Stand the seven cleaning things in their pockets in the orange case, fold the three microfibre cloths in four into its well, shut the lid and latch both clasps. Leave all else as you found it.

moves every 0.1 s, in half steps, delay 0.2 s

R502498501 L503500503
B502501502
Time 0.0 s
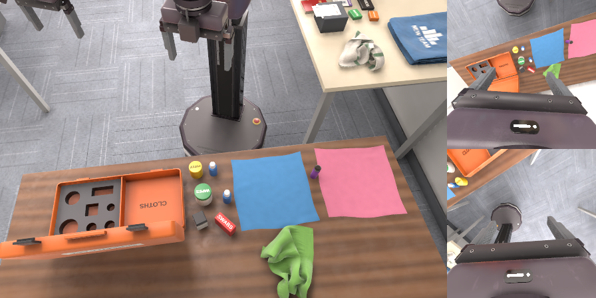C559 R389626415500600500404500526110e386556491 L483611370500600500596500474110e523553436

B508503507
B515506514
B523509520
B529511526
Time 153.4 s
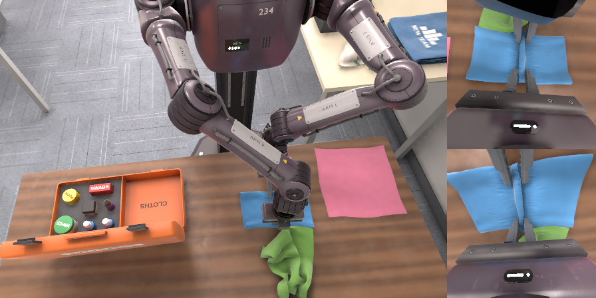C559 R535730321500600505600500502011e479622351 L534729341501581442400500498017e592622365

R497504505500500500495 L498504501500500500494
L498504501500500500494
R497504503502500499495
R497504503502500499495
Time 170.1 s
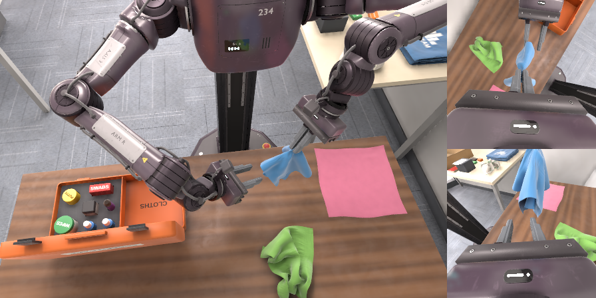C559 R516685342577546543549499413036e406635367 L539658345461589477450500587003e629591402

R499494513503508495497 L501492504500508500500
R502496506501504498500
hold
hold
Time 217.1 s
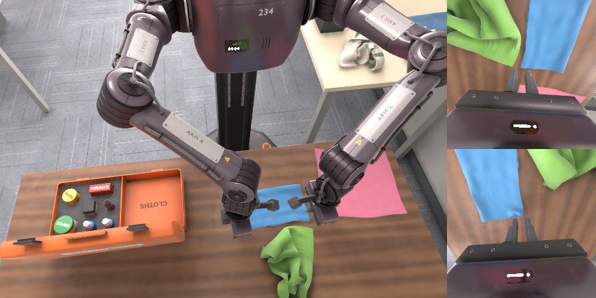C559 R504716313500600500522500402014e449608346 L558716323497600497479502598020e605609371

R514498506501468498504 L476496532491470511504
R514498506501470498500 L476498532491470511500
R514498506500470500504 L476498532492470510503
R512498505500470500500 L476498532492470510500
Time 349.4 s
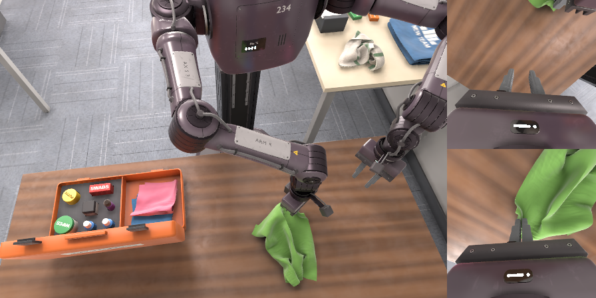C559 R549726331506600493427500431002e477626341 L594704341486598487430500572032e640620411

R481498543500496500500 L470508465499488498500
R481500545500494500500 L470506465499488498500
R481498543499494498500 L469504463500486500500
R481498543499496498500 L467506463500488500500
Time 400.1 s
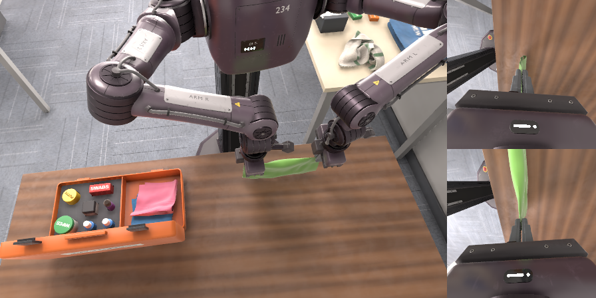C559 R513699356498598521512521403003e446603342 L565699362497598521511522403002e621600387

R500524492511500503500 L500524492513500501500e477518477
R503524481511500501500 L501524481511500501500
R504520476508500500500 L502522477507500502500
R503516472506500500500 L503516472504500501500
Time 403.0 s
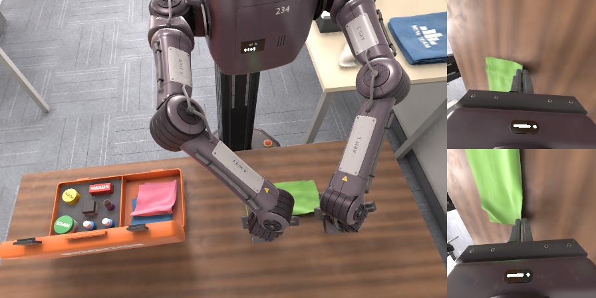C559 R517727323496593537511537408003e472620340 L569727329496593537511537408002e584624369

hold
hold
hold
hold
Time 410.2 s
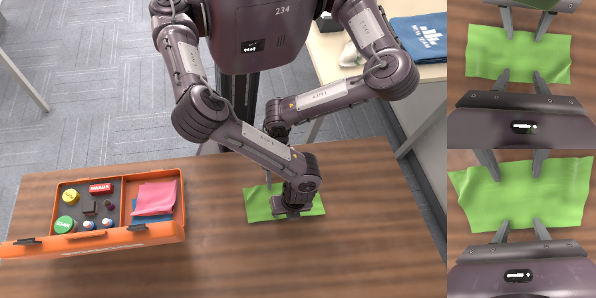C559 R541729327500600505599500512050e483616342 L539728349507582443401500488050e585618368

hold
hold
R499500502
R499502502 L500500500
R499506502 L500502500
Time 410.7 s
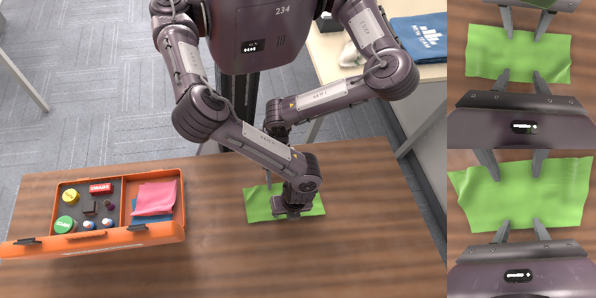C559 R542730327500600505599500512050e484616342 L539728349506582443401500488050e585618368

R501506502 L500504500
R501506502 L500504500
R499506502 L500504500
hold
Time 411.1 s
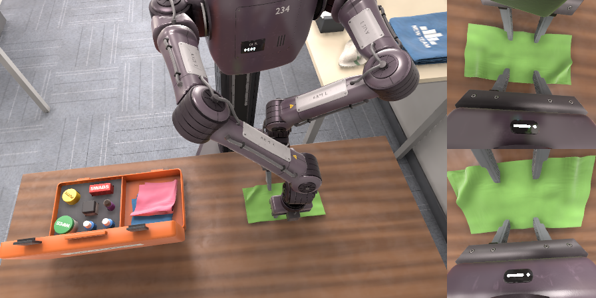C559 R542730327500600505599500512050e484617342 L539729348507582443401500488050e585618368

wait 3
R499506502500500500490 L500502500500500500490
R499506502500500500490 L500502500500500500490
R499506502500500500490 L500504500500500500490
R499504502
L501504502500500500490
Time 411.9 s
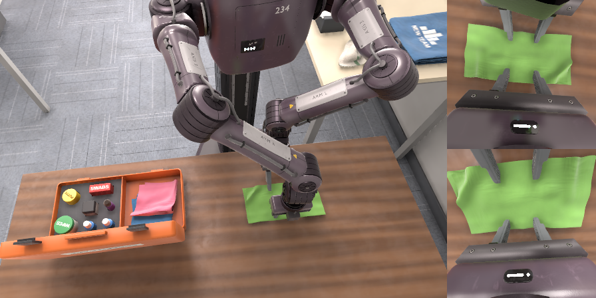C559 R542730327499600505599500512050e484617342 L539729348507582443401500488050e585618368

R499506502500500500494
hold
R499504502
hold
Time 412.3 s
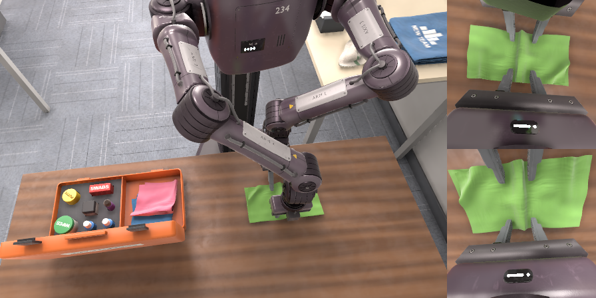C559 R542730327500600504599500512040e484617342 L539729348507581442401500488036e585619368

hold
R499506502502500499490 L501504502502500499490
R499506502502500499490 L501504502502500499490
R499506502501500502497 L499504502500500500490
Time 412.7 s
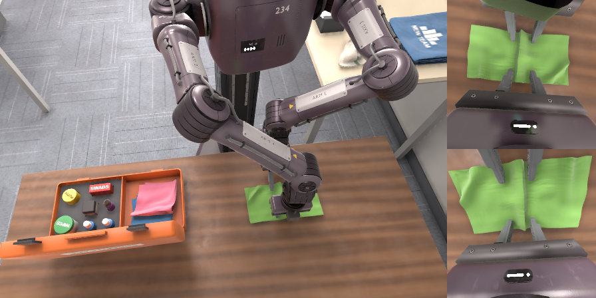C559 R542730327500600505599500512030e484617342 L539729348507581442401500488036e585619368

hold
R499504502500500500500 L501504502
hold
R499506502
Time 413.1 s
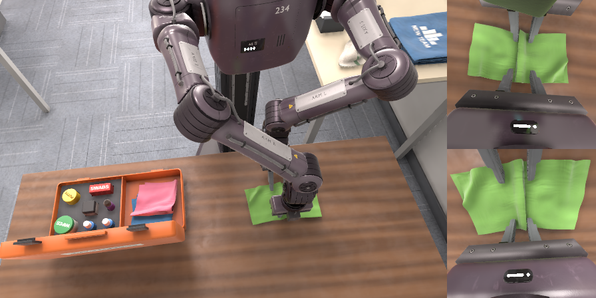C559 R542730327499600505599500512024e484617342 L539729348507581442401500488035e585619368

hold
L501504502502500499496
hold
hold
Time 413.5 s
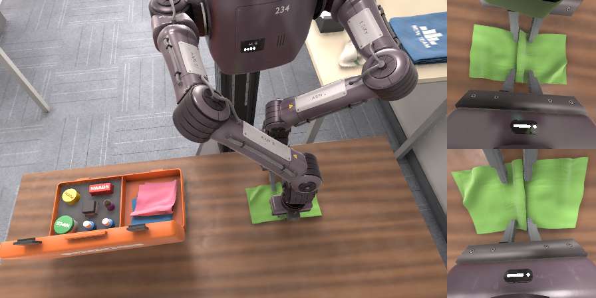C559 R542730327499600505599500512024e484617342 L539729348507581442401500488024e585619368

hold
R499504502500500500490 L501506502500500500490
R499504502500500500490 L501506502500500500490
R499506502500500500490 L501504502502500499496
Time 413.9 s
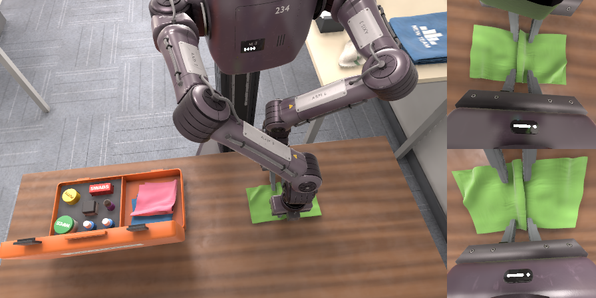C559 R541730327499600505599500512024e484617342 L539729348507581442401500488015e585619368

hold
hold
R499506502502500499494
hold
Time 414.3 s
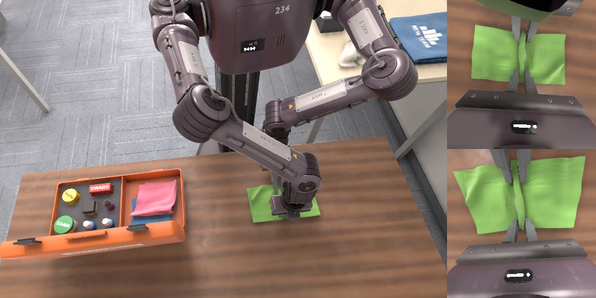C559 R542730327499600504599500512014e484617342 L539729348507581442401500488012e585619368

hold
R499506502501500502494 L501506502500500500494
R499506502501500502494 L501504502500500500494
R499506502500500500500 L501504502502500499494
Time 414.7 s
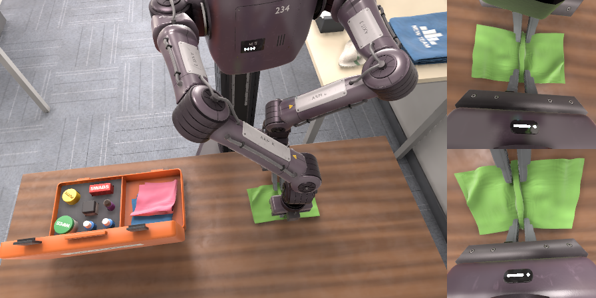C559 R542730327499600505599500512008e484617342 L539729348507581442401500488012e585619368

hold
L501506502502500501495
R499504502 L501504502501500502495
L501504502500500500495
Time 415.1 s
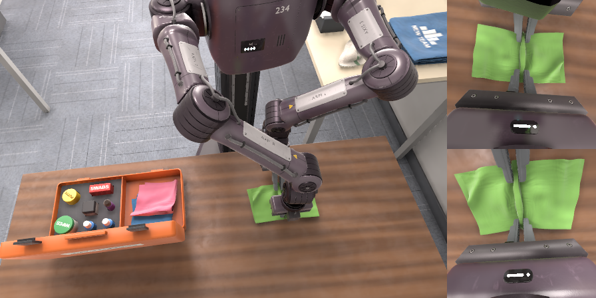C559 R542730327499600505599500512008e484617342 L539729348507582443401500488009e585618368

R499506502
hold
hold
hold
hold
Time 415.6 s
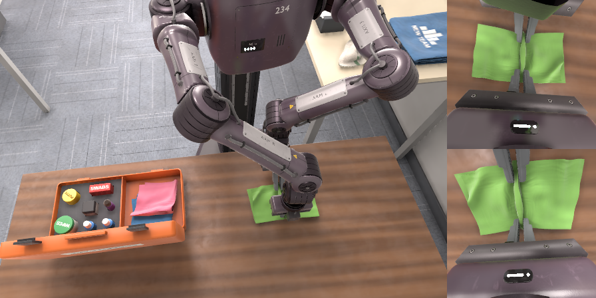C559 R542730327499600505599500512008e484617342 L539729348507581442401500488008e585619368

hold
R499500502 L499500504
R499496502500500500518 L499496504502500499519e513504501
R499496502 L499496504e513506503
L499496504
R501496504 L501496504
R503496503 L503498503
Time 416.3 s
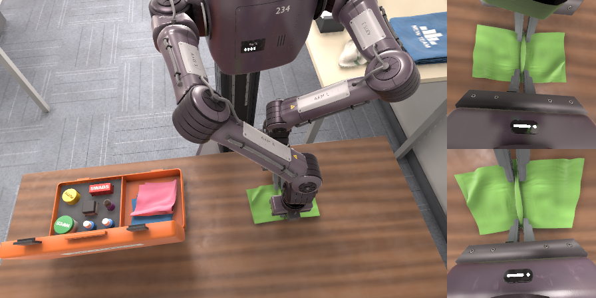C559 R542730327499600505599500512013e484616342 L539728348507582443401500488015e587619369

R505498503 L505498503e514504505
R505500503 L505498503e518508505
hold
L501500502
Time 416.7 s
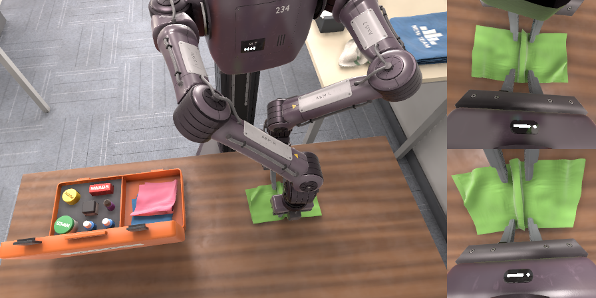C559 R543730327499600505599500512026e485616342 L540728348507582443401500488027e589620369

R498500501 L499502502e507506502
R498502501 Le514512505
R501502502 L499502502
hold
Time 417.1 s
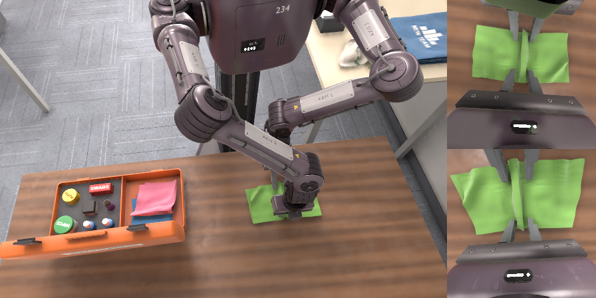C559 R543730327499600505599500512026e485617342 L540729348507582443401500488027e591622370

hold
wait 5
R499500502 L500500500
R499504502 L500502500
R499506502 L500502500
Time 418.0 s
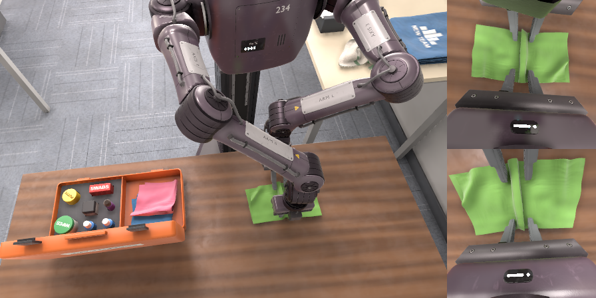C559 R543730327499600505599500512026e485617342 L540729348507582443401500488027e591622370

R499506502 L499504498
hold
hold
hold
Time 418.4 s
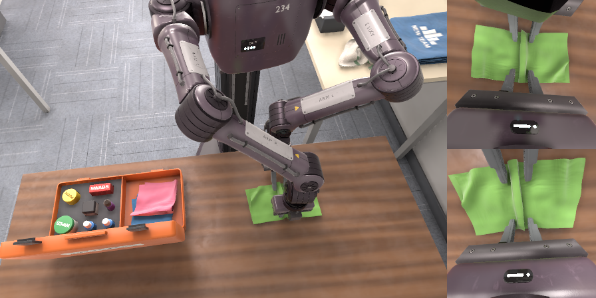C559 R543730327499600504599500512026e485617342 L540729348507582443401500488027e591622370

hold
R499508502500500500490 L500504500500500500490
R499506502500500500490 L500504500500500500490
R499506502502500499490 L500504500500500500490
hold
L500504500500500500490
R499504504500500500497 L501504502500500500496
hold
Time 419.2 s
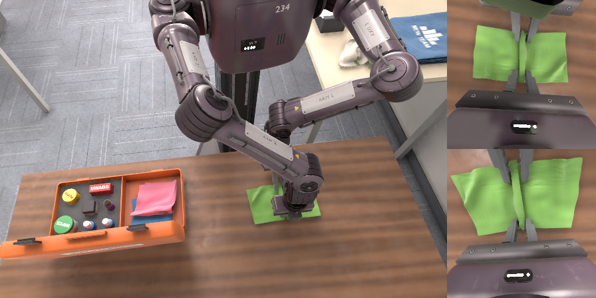C559 R543730327500600505599500512017e485617342 L540729348507581442401500488017e591622370

hold
L500504500
R499506502
R499506502501500502493 L500504500502500499493
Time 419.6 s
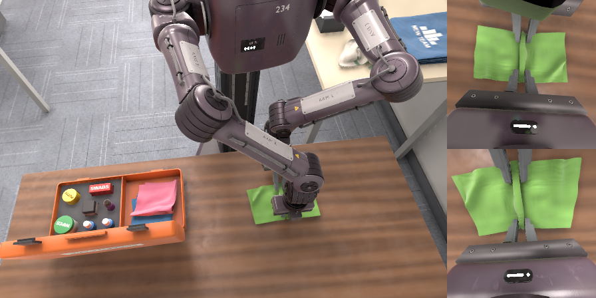C559 R543730327500600505599500512014e485617342 L540729348507581442401500488014e591622370

R499506502501500502493 L500504500500500500493
R497506505500500500495 L500504500501500502495
R497506505500500500495 L501504502500500500495
R499506502502500499495 L500506500500500500495
